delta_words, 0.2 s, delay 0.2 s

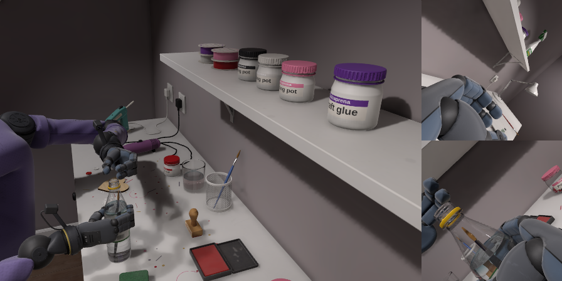R -223 499 759, 27 4 96, 96 -1 -27, 37, tips 17 15 105, 26 68 106, 7 68 106. L -223 384 750, -15 2 -99, -99 0 15, 16, tips 17 -24 106, 26 -56 107, 7 -56 107. Camera 622, 0 38 93, 100 -1 0

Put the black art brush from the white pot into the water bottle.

R right 0 close 15t502526493i500481495m500490498 L left 2 up 11 away 26 tipaway 4 ccw 3 tipleft 2 open 34t500517500i500483500m500483500
